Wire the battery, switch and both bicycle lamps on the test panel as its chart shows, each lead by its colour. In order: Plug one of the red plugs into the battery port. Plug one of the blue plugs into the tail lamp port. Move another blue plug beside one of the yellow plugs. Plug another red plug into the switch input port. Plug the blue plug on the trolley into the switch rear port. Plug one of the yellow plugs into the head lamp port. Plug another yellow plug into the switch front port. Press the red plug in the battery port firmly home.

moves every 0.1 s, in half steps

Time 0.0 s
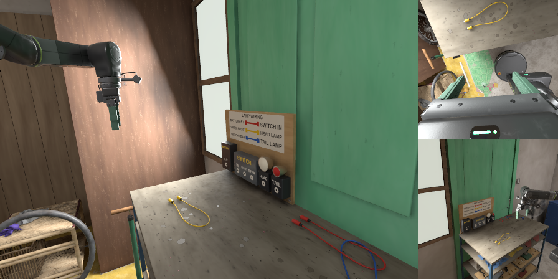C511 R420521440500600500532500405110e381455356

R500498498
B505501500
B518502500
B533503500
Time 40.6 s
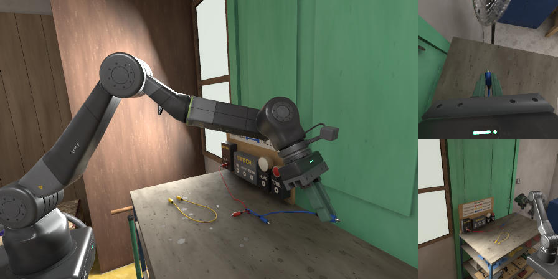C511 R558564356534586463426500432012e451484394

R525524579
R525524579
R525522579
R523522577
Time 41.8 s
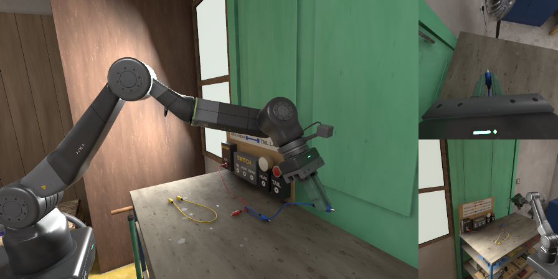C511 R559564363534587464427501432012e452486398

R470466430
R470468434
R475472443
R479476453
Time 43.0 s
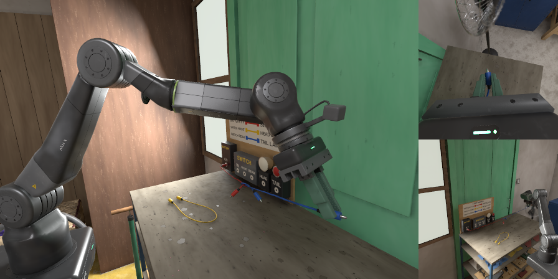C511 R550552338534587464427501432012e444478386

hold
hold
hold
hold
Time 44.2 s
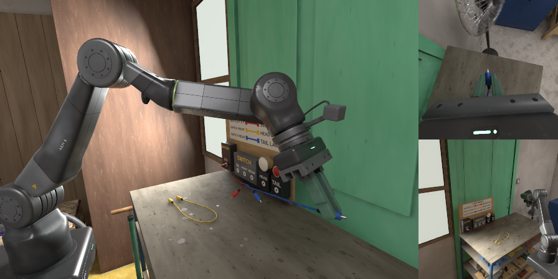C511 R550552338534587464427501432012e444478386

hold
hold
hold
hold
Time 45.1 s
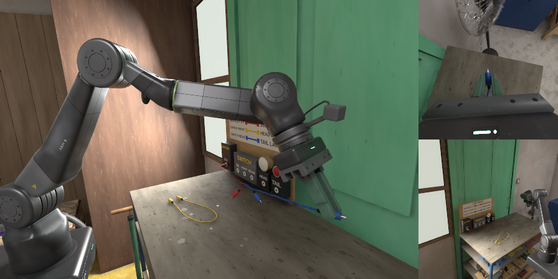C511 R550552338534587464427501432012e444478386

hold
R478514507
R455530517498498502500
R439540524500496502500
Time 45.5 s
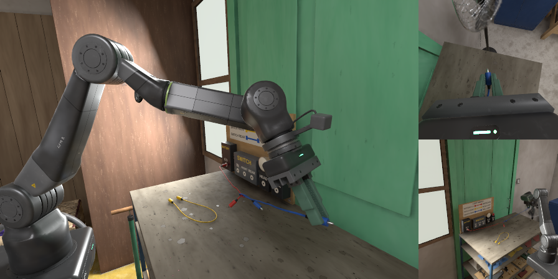C511 R544557341534587464428500431012e441476387

R431548526502496502500
R425552526502498502500
R426554528502496502500
R428552530502496502500
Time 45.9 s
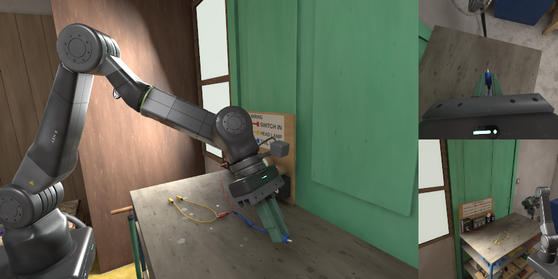C511 R528569346534588466430500429012e433470389

R428550534502496502500
R429546544502496504500
R433540554502496504500
R438534562502496502500
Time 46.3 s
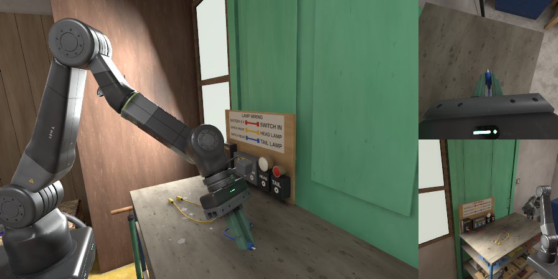C511 R513578357533589468432499427012e427466392

R440528568502496502500
R444522573502496502500
R448520577502496502500
R450518577502496502500
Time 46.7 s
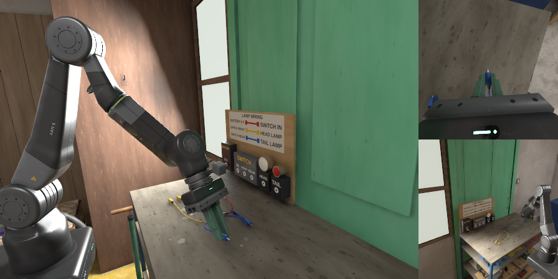C511 R501583373533590470434500425012e421463398

R450518575502496504500
R460516563
R471512544502498502500
R483506523
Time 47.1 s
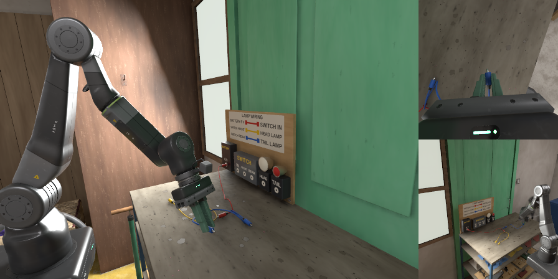C511 R494586385532590472436499424012e418461403

R494502508
hold
hold
hold
hold
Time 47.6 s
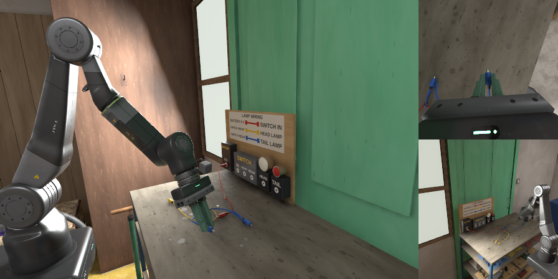C511 R494586385532591472436499424012e418461404

R528502498500496498500
R562506496502488498500
R586508495502478500500
R600508494500472500500
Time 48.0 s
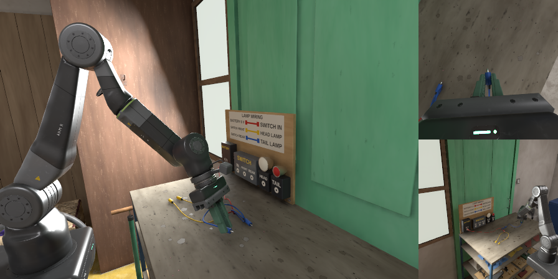C511 R509587384535591477445500416012e425465403

R606508502498468498500
R605508516498466498500
R593506545500466498500
R578506569500466498500
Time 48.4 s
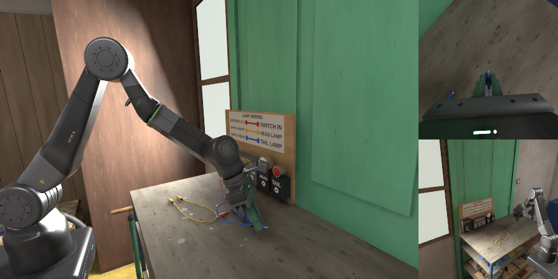C511 R531589390541590487468500405012e438473404

R555506591500466498500
R534506604500466500500
R521506611500466500500
R515506613502466498500
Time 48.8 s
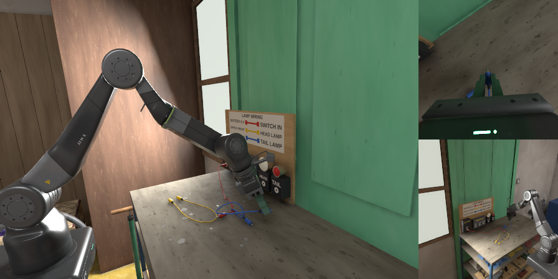C511 R539590413543590497494500400012e442478412

R515506611502468498500
R515504611500468500500
R513506611500466500500
R517506611500466500500
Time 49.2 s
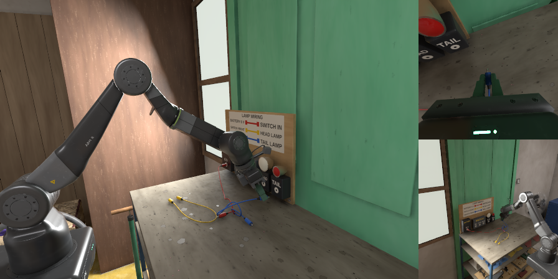C511 R543591438542590508520500402012e444483422

R526512605500466500500
R538516592502468500500
R542520564502476500500
R538518534502482498500
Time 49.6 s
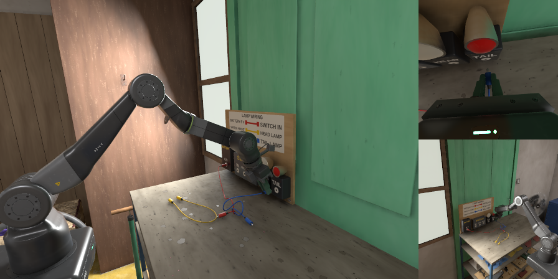C511 R552595455539590517540500408012e451493429

R521510515
hold
hold
hold
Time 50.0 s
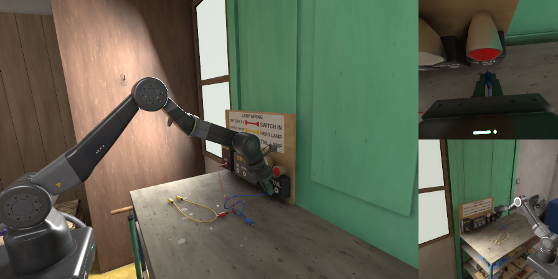C511 R554596456539590519542501409012e453495430

R504500502498498500500
R510498503
R512500505
R510500507
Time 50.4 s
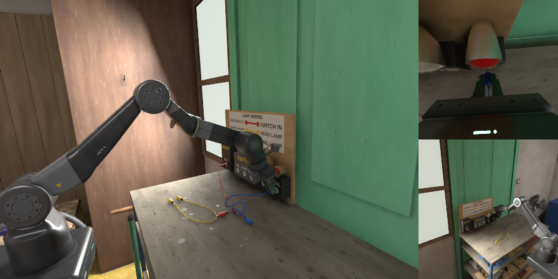C511 R556596457539590519543500410012e454497430

R510500507
R512500507
R515500509
R517500509
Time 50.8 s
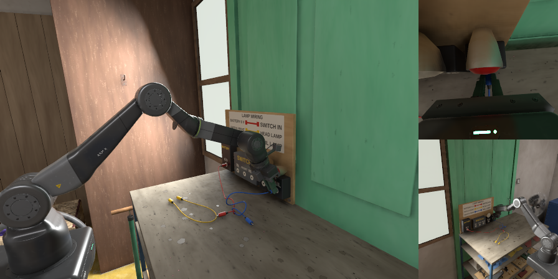C511 R558596457538591518543500410012e455499431

R517500509
R508500506
R502500502
R496500500
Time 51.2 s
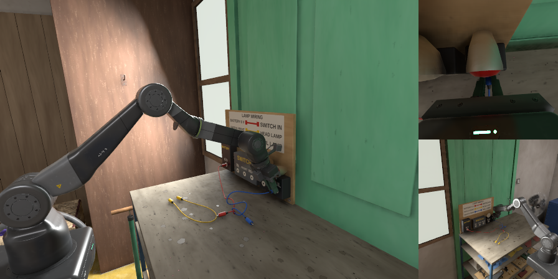C511 R558596457539590519543500410012e455500431

hold
R496500500
hold
hold
R496500500500500500518
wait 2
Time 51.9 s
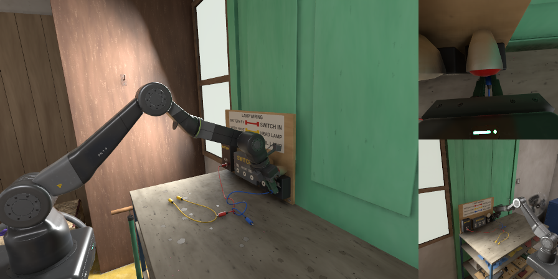C511 R558596457539590519543500410012e455499431

hold
hold
hold
R490486497
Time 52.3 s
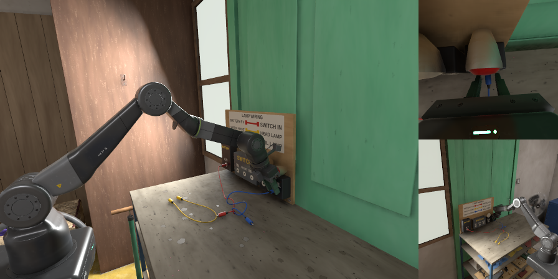C511 R558596457539590519543500410030e455499431

R473466490498500502500
R455452487496506506500
R445454491496516508500
R446470499496526506500
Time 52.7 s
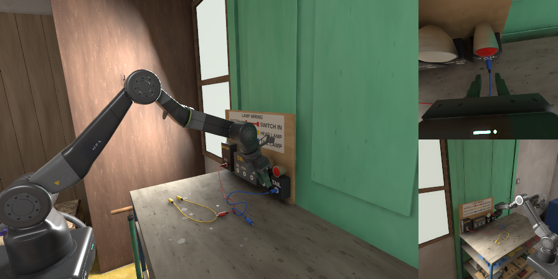C511 R548586455537592514535500406030e448490429

R450490509498532504500
R455502515500536504484
R457504515498536504500
R457504515498536502500
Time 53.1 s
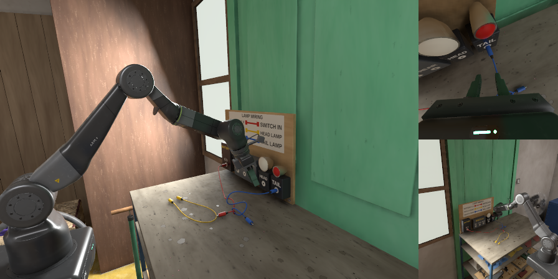C511 R540586457536593504512500401030e442485432

R457506515500536502500
R461512514500536502500
R467520512500538502500
R474534508500538502500
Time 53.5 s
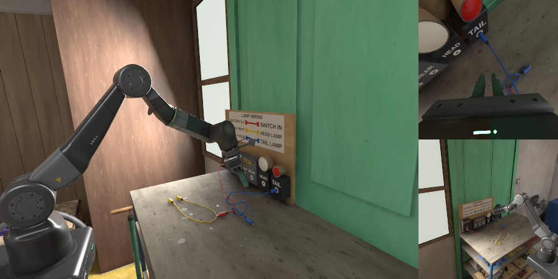C511 R531590460534594493480500402014e439485437

R484550503500536502500
R492560500500536502500
R496562496500536500500
R499550484498536498500
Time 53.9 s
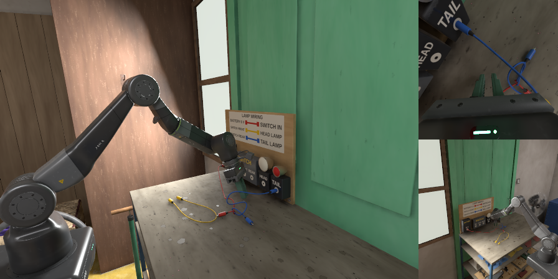C511 R530603459530594484453500412014e443492442

R506528470498536496500
R513512455498536494500
R517504447496536494500
R519500445494536494500
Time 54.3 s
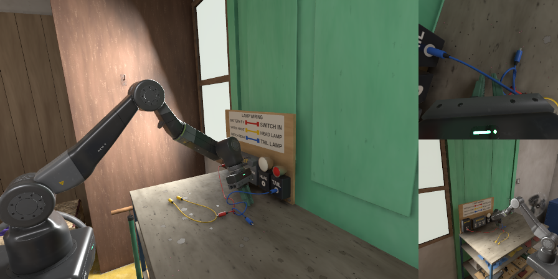C511 R533605449527592473431500428014e447496441

R519500443494536494500
R513500441496532496500
R506500438498528496500
R502500434498524498500
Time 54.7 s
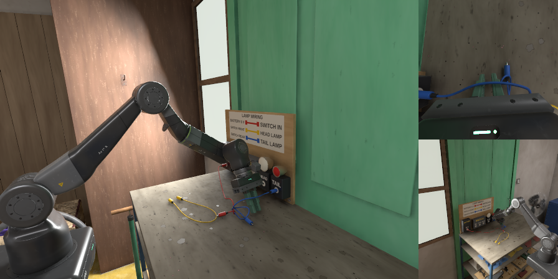C511 R536605435523591465415500447014e451498437

R498500432498520500500
R491498442500516500516
R480498461500512500500
R471496486498508500500
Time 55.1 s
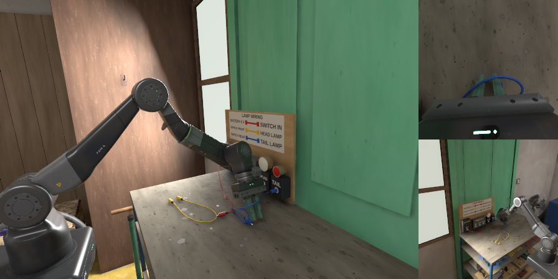C511 R534605424518591462410500456016e452496431

R466496508
R471498514
hold
R496500502
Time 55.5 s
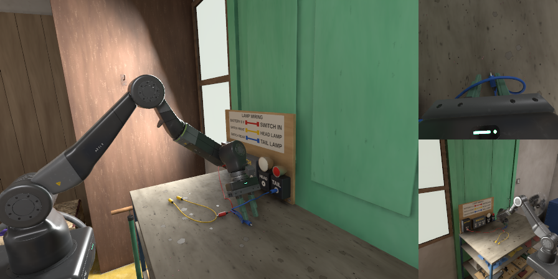C511 R529604425518590461410499457030e450493432

hold
hold
R494502504502494498493
R490506505502486498500
R488510505500482500500
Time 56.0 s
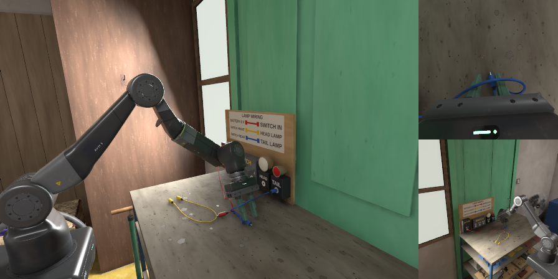C511 R529605426520591463412500453024e449492432

R490512507500482500500
R492514508500488500500
R492516506
R494512504
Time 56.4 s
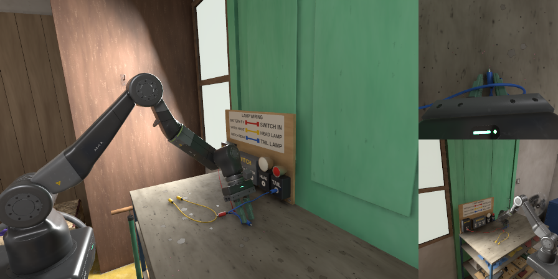C511 R527608427523591465416500445023e449492432

hold
hold
R498502500500500500490
R498502502500500500490
